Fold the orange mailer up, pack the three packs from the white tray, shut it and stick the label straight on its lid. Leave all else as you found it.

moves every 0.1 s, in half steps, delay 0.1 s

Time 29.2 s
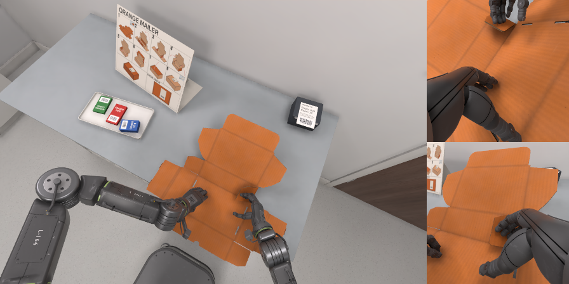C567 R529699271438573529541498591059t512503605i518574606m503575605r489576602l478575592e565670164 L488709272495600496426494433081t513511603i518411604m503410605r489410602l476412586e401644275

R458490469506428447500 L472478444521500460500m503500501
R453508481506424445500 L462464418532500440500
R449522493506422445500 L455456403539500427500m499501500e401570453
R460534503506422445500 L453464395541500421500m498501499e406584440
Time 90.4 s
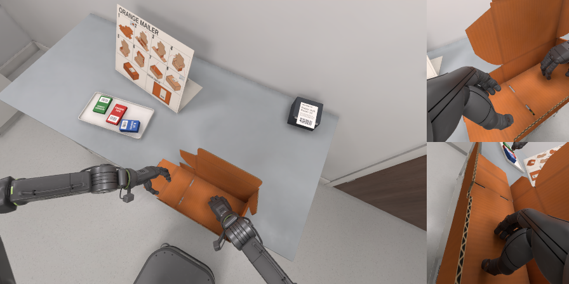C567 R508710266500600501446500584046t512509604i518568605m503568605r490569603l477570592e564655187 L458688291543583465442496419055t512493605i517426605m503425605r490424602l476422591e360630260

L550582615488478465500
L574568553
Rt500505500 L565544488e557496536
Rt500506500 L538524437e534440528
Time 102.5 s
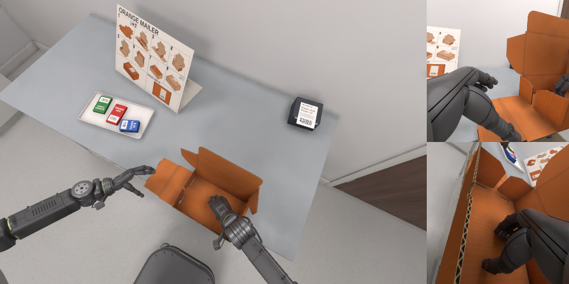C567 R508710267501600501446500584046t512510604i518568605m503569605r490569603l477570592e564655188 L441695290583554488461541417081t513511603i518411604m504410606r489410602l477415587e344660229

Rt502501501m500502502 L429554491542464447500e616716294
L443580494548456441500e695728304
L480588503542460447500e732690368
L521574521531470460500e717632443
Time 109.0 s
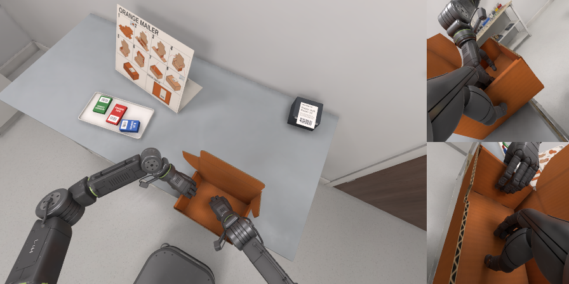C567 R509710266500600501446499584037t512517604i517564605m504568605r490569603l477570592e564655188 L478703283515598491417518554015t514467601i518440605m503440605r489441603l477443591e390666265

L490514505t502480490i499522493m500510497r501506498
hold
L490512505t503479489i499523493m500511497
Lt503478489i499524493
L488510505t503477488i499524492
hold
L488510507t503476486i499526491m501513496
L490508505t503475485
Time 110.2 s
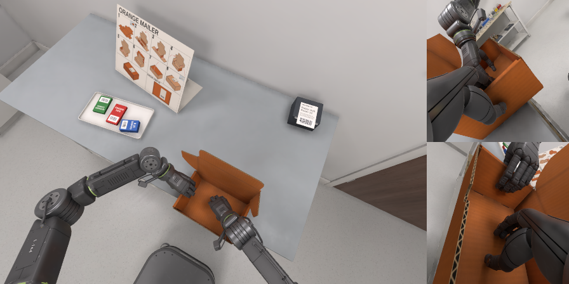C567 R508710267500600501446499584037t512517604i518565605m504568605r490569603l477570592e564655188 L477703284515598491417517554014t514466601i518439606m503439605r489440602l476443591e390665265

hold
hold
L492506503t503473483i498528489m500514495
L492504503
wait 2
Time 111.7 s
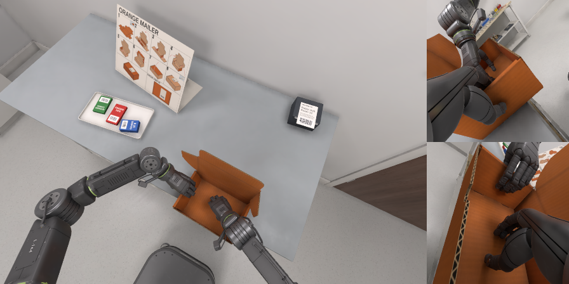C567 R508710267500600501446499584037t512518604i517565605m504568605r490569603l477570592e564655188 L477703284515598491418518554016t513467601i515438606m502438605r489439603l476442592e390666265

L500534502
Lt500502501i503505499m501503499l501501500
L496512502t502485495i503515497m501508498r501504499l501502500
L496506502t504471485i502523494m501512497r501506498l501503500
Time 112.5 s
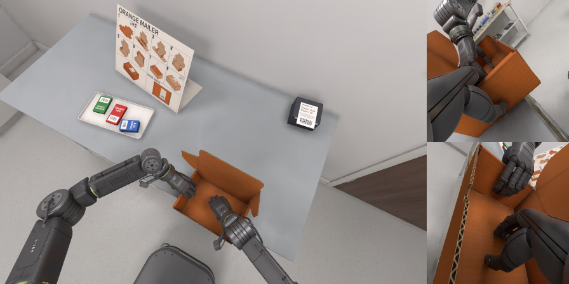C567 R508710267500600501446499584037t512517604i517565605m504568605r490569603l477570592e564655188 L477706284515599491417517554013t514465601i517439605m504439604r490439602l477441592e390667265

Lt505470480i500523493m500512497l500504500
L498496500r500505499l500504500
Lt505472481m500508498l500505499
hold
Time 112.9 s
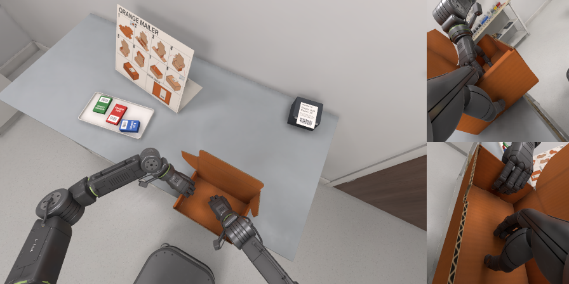C567 R508710267500600501446499584037t512517604i518564605m504567605r490569603l477570592e564655188 L476706284514599492417516554003t514461601i518445604m504445603r490445601l477444592e390666265

Lt505471480i499518494m500509498r500503500
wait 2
Lt505470479i500520493m501510496r500504499l501503500
hold
Lt506469478
L500498498t502483491i499510497m500505498r500502500l500501500
L502502498t500500499i499500500m499500500r500499500l499500500
L504506498t500501500i499499500m499499500l500499500
L504510498t500501500i500498500m500498500r500498500l500498500
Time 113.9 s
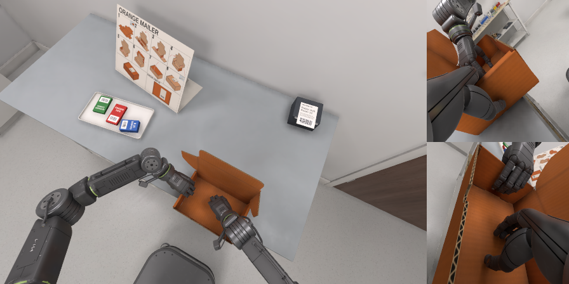C567 R508710267500600501446499584037t512517604i518564605m504567605r490569603l477570592e564655188 L476706284514599491417516554005t513463602i517445605m503445604r489445602l476445591e390666265

L504510498t500501500i500498500m500497500r500497500l500497500
Lt500501500i500497500m500497500r500496500l500497500
Lt499508502i501500500m500503501r500504501l501500500
L502500500i501500500m500503501r500504501
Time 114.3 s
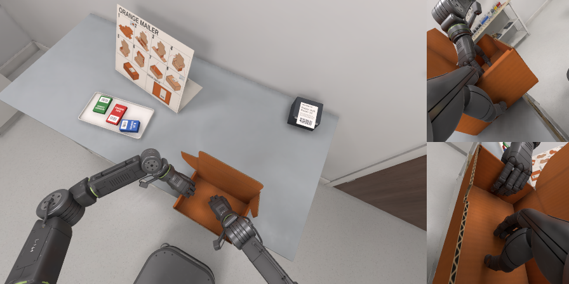C567 R508710267500600501446499584037t512517604i517564605m504568605r490569603l477570592e564655188 L476707284514599491417517553011t513466602i517442605m503442604r489442601l476441591e390667264

L500496500t500507502i501500500l500501500
L498494502t500504501i500499500m500505500r500506500
L498492502m500505500r500506500l500499500
L498492502m500501499r500502499l500500501
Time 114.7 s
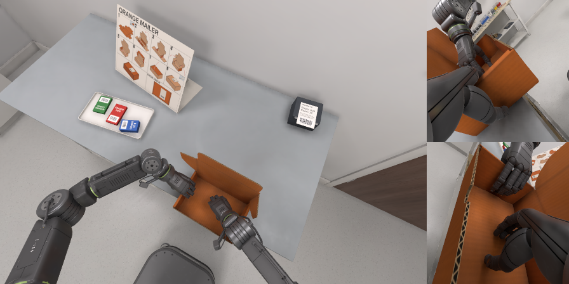C567 R508710267500600501446499584037t512517604i517564605m504568605r490569603l477570592e564655188 L477707284514599491417517553016t513473604i518442605m503446606r489447603l477442591e390667264

L498492502t502485495i500509498m500504498r501503499l500501500
Lt504469485i499517494m501508495
Lt506462476i499522491m501512494r501508497l500503499
Lt504471480i499519492
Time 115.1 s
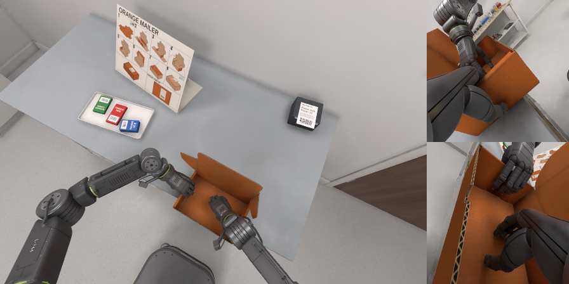C567 R508710267500600501446499584037t512517604i517564605m504568605r490569603l477570592e564655188 L476706284514599491417517553004t514463601i517446604m504447605r490447603l477443592e390667264

Lt504472481i500520492m500513494r501509496l500502500
hold
hold
Ll501501500
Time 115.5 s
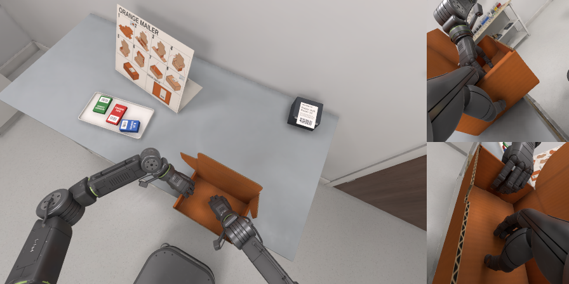C567 R508710267500600501446499584037t512517604i518564605m504568605r490569603l477570592e564655188 L476706284514599491417517553003t514463601i521447604m503447605r490448603l477445591e390667264

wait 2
L498504500498500498500t502477486i496516493m501511495r500507497
L498510500t501482490i496513495m501509496r500506498
L498516500498500496500t501486493i496511496m500508497r500505498
L498522500t501489495i498509497m500507497l500499500
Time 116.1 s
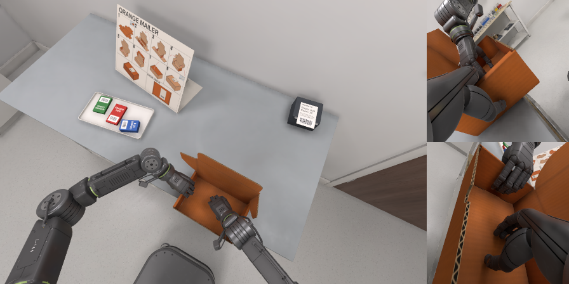C567 R508710267500600501446499584037t512517604i517564605m504568605r490569603l477570592e564655188 L476707284515598490418518554003t514463601i518447604m504447605r490448603l477445591e390667264

L498526502498498496500t501491497i499508498m500506498
L498532502496498496500t500492497i500507498r500504499
L496532502493498492500i500506498m500505498r500503499
L496532502491498491500t500493497
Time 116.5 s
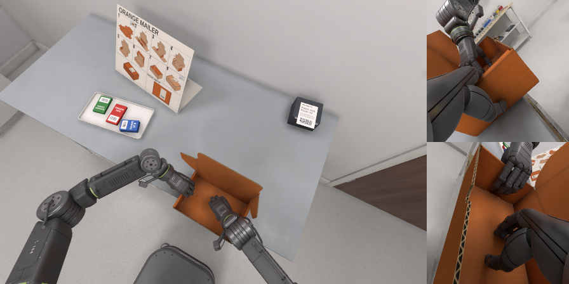C567 R508710267500600501446499584037t512518604i517565605m504569605r490569603l477570592e564655188 L477707284518598489418521553004t514464602i517447604m504448605r489448602l477443591e390668264

L494534504489498487500i500505499m500504499l500500501
L494534504487498487500t500493498i500504499l500501500
L494534504489498489500l500501500
hold
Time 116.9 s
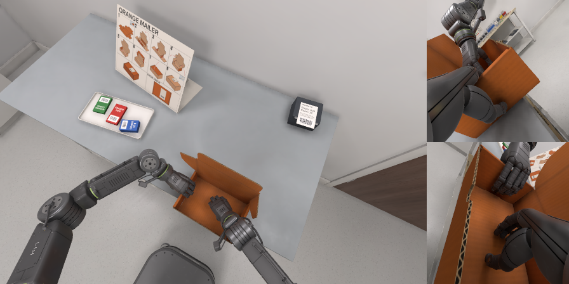C567 R509710266500600501446499584037t512519603i517566605m504570605r490569603l477570592e564655188 L477708284524596487420527553006t514467602i517448604m504450604r489450602l476441592e390669263

Ll501501500
Lt500491497
hold
Lm500501499
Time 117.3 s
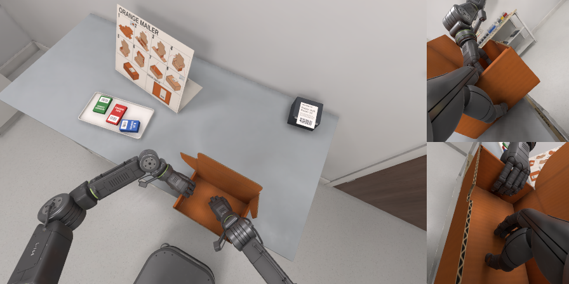C567 R509710266500600501446499584037t512519603i517566605m504570605r490569603l477570592e564655188 L477708284524596487420528553006t514467602i517448604m504450604r489450602l476439591e390670262

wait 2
L494520504501498510500t500495499i500502500m500501500l500501500
L494510502507498520500t500501500i500501500m500500501r500501500l500501500
L496508502507498520500i500499500m500499500r500499500l500499500
Lt500503500i500498500m500499500r500498500l500498500
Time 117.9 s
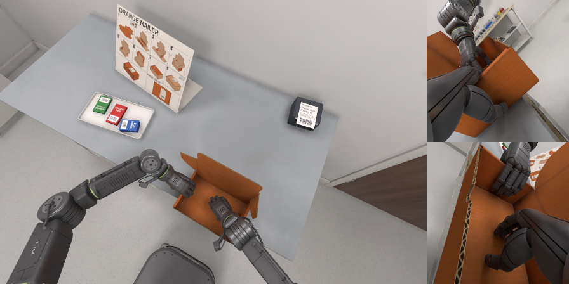C567 R508710267500600501446499584037t512518604i517565605m504568605r490569603l477570592e564655188 L477708284517598491418519554008t514468602i517447604m504448605r489449602l476439591e390668264

Lt500503500i500498500m500499499r500498500l500497500
L496500502t500501500i500501500m500502500r500501500l501500500
L492482503t500507501i500495500m500495500r500495500l500495500
L488460501t499514502i500486501m500487500r500487499l501491500e485476509
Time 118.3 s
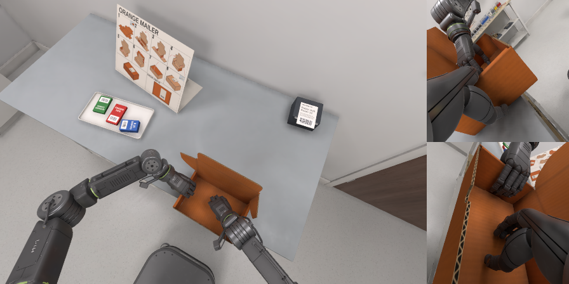C567 R508710267500600501446499584037t512517604i518564605m504568605r490569603l477570592e564655188 L476708284515599491417517553013t514471603i517445604m503446605r489446602l476436591e390668264

L484438501t499515502i500483501m500485499r500486499l501491500e475460514
L484428499498498500500t499511501i501487501l502494500e473450518
L484426499492492499500t500506500i501498500m500497500r500497500l501500500e471456512
L482428501484480497500t500503500i500504500m500502501l500503500
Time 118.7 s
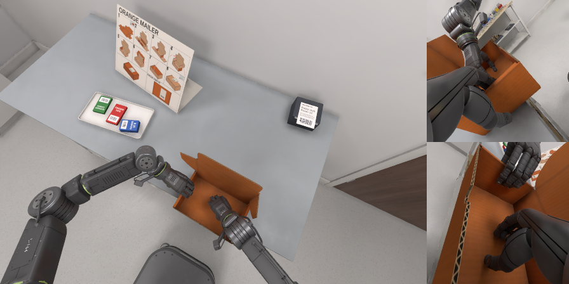C567 R508710267500600501446499584037t512517604i517564605m504567605r490569603l477570592e564655188 L474698284515598491416518552042t513485604i518429605m503432604r489433601l477427592e386661266

L476432506469462492500i500506500
L471438510457446489500l500503500
L467446518449434487500l500502500
L464452527445428488500
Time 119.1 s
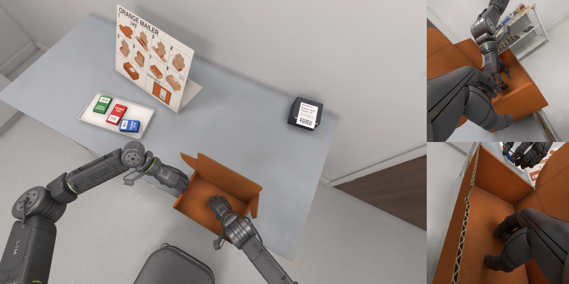C567 R508710267500600501446500584037t512517604i517564605m504567605r490569603l477570592e564655188 L470687285524594477408529526040t513487604i518434605m503434606r489434602l477432592e377658264

L464456533443426486500
L464458537441424486500
L467458538441424486500
L467458538443426486500
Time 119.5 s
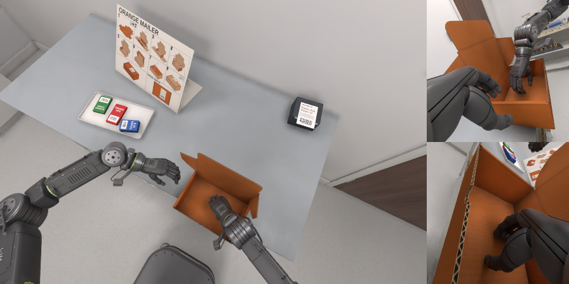C567 R508710267500600501446500584037t512517604i517564605m504567605r490569603l477570592e564655188 L465680290542583463410536478039t513487604i518434605m503435606r489434602l477432592e367656259

L471458540443426486500
L477460544445426486500
L489466551443426486500
L504472556445426486500
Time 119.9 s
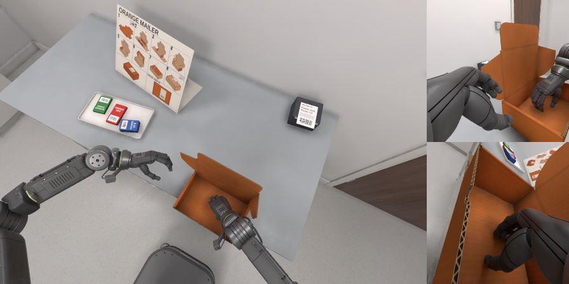C567 R508710267500600501446500584037t512517604i517564605m504567605r490569603l477570592e564655188 L461673297563567461430528434039t513487604i518434605m503435606r489434602l477432592e359650254

L518482559445428486500
L530488558449430485500
L543494549455440487500
L555498536465452490500
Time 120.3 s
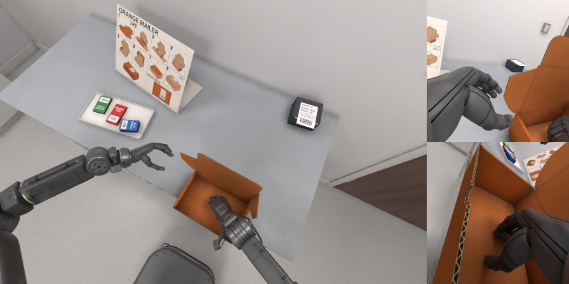C567 R508710267500600501446500584037t512516604i517564605m504567605r490569603l477570592e564655188 L465670306581552471462508408039t513487604i518435605m503435606r489434602l477432592e359646256

L559500518480470493500
L558502500490482497500
L553502486
L547504477
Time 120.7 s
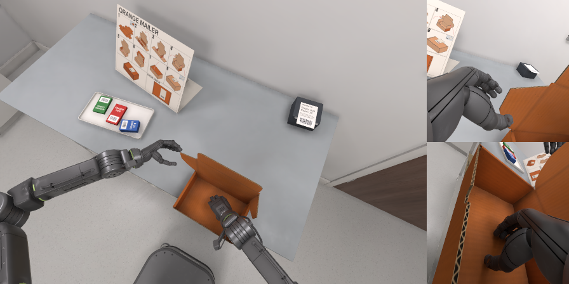C567 R508710267500600501446500584037t512516604i517564605m504567605r490569603l477570592e564655188 L474670308585547477474500403039t513487604i518435605m503435606r489434602l477432592e365649260

L525504460
L502502440
L485504423
L480506413
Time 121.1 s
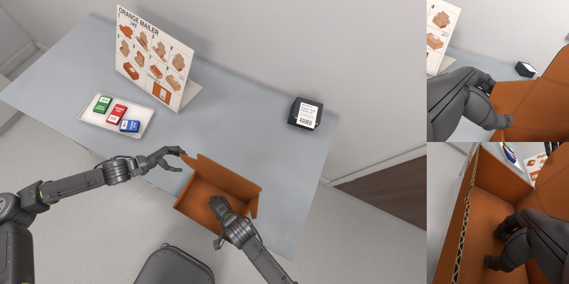C567 R508710267500600501446500584037t512516604i517564605m504567605r490569603l477570592e564655188 L476671300586547478476500403040t513487604i518435605m503434606r489433602l477432592e364651258

L490508414500502500500
L505508420r501502501e483510481
L523504430500498496500
L536500441499492490500m500502499
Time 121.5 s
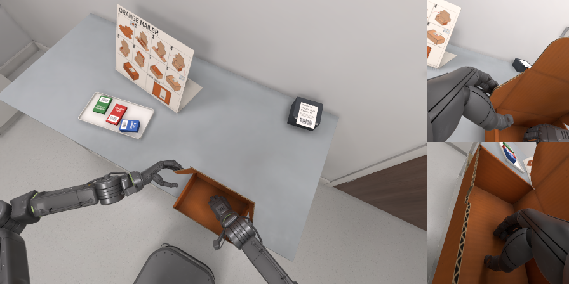C567 R508710267500600501446500584037t512516604i517564605m504567605r490569603l477570592e564655188 L475672288586547479476500403041t513487604i517432605m503433606r490434602l477432592e360653254

L555496456499480480500
L570492471498470470500i501504500
L581494486498464466500i501506500
L582496498496464466500i501506500
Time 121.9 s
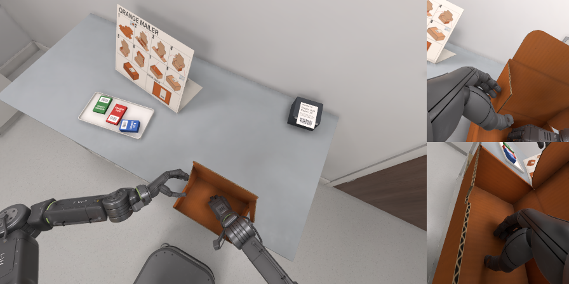C567 R508710267500600501446500584037t512516604i517564605m504567605r490569603l477570592e564655188 L484671283593535490489502401040t513487604i518433605m503435605r490434603l477432592e368669252

L565498506496472476500i500505500
hold
L496502504500504504500e489482509
L454504503503522520500e428414529
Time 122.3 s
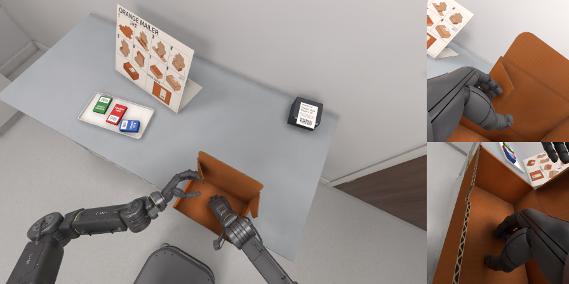C567 R508710267500600501446500584037t512517604i517564605m504567605r490569603l477570592e564655188 L491670284597526500500501400038t513487604i518438605m503435605r490434603l477432592e378680248

L425510515504538534500i500499500e395356541
L410516532503546542500i500498500e395328541
L410518534502546536500i500497500
L417512522502542526500
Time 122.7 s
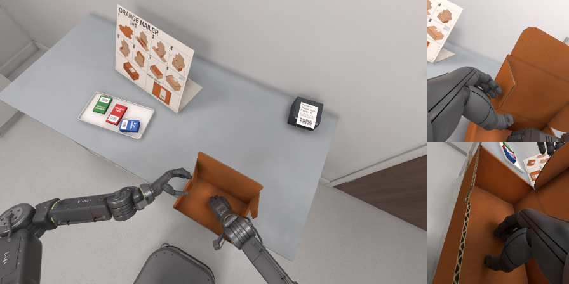C567 R508710267500600501446500584037t512516604i517564605m504567605r490569603l477570592e564655188 L479673286588544480478501403038t513487604i518436605m503435605r490434603l477432592e363658255

L422508507503538516500i500498500
L428506497503536512500
L430508497503534510500
L444504496502528506500
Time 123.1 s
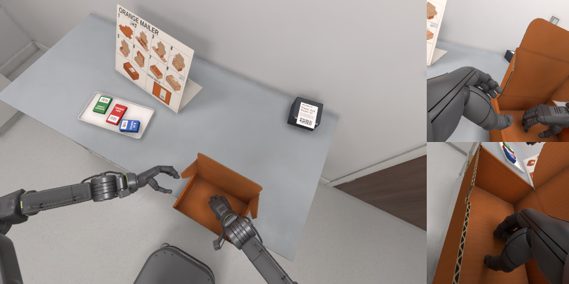C567 R508710267500600501446500584037t512516604i517564605m504567605r490569603l477570592e564655188 L467675286578552464458500409039t513487604i518434605m503435605r490434603l477432592e355642253

L464500498
L486498499502510500500
L496498500
hold
